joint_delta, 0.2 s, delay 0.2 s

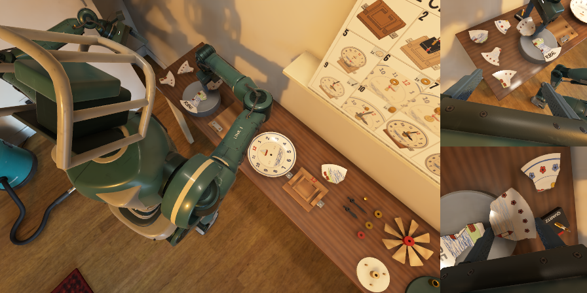R joints 83 2 -96 71 -102 76 1, 510 66 64, 16 5 -99, 93 -33 13, 74. L joints 88 92 -85 113 -62 63 -46, 410 336 204, 32 -55 -77, -87 -49 -1, 110. Torso joints 374. Base. Camera 15 -349 906, 28 25 -93, 54 -84 -6

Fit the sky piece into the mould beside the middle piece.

R493500496503497496505496 B500500500
